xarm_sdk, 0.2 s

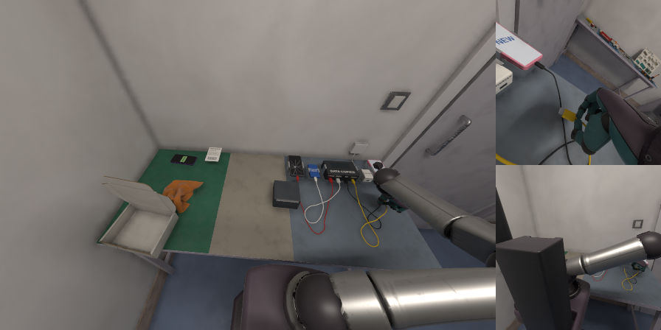R 456 -421 57, 3 -3 -100, -3 -100 3, 0, tips 17 37 106, 19 52 107, 6 43 71, -10 41 63, -21 39 57. Base. Camera 21 159 729, 68 7 -73, 10 -100 0
arm.set_servo_cartesian([456.4, -421.0, 57.5, 178.5, -1.8, -1.5])
arm.set_gripper_position(0)
arm.move_thumb(17.5, 37.0, 105.6)
arm.move_index(19.4, 51.7, 107.4)
arm.move_middle(6.5, 43.4, 71.0)
arm.move_ring(-9.7, 41.0, 62.7)
arm.move_little(-21.2, 39.3, 56.7)
base.move(0.0, 0.0, 0.0)

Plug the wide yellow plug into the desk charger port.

arm.set_servo_cartesian([487.5, -419.6, 46.5, 178.6, -2.0, -2.3])
arm.move_thumb(17.6, 40.1, 104.0)
arm.move_index(20.1, 48.2, 105.3)
arm.move_middle(6.4, 43.3, 70.8)
arm.move_ring(-9.8, 40.6, 63.2)
arm.move_little(-21.0, 39.3, 56.5)
